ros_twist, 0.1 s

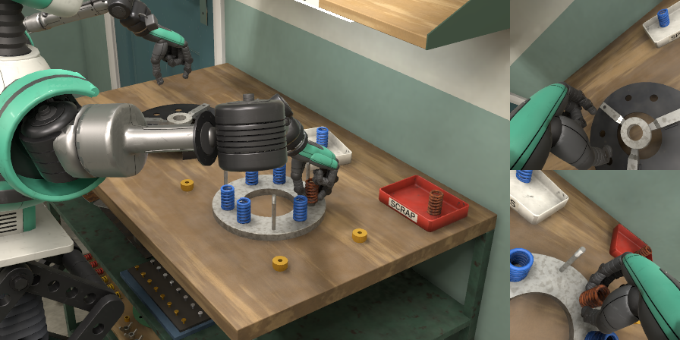R 542 -199 43, -1 -1 -100, 99 -13 -1, 20, tips 15 26 124, 24 62 126, 7 61 126, -9 41 59, -21 40 53. L 487 274 146, 1 0 -100, -100 -1 -1, 33, tips 15 -13 124, 15 -80 125, 6 -44 75, -10 -40 67, -22 -39 60. Base. Camera -251 -1190 796, 48 73 -48, 83 -55 0

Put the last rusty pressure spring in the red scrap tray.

right_twist: {linear: {x: 0.001, y: 0.004, z: 0.140}, angular: {x: 0.00, y: 0.00, z: 0.00}}
right_gripper: {position: 0.006}
right_thumb: {thumb_x: 0.000, thumb_y: 0.000, thumb_z: 0.000}
right_index: {index_x: 0.000, index_y: 0.000, index_z: 0.000}
right_middle: {middle_x: 0.000, middle_y: 0.000, middle_z: 0.000}
right_ring: {ring_x: 0.000, ring_y: 0.000, ring_z: 0.000}
right_little: {little_x: 0.000, little_y: 0.000, little_z: 0.000}
left_twist: {linear: {x: 0.000, y: 0.000, z: 0.000}, angular: {x: 0.00, y: 0.00, z: 0.00}}
left_gripper: {position: 0.034}
left_thumb: {thumb_x: 0.000, thumb_y: 0.000, thumb_z: 0.000}
left_index: {index_x: 0.000, index_y: 0.000, index_z: 0.000}
left_middle: {middle_x: 0.000, middle_y: 0.000, middle_z: 0.000}
left_ring: {ring_x: 0.000, ring_y: 0.000, ring_z: 0.000}
left_little: {little_x: 0.000, little_y: 0.000, little_z: 0.000}
cmd_vel: {linear: {x: 0.000, y: 0.000}, angular: {z: 0.00}}
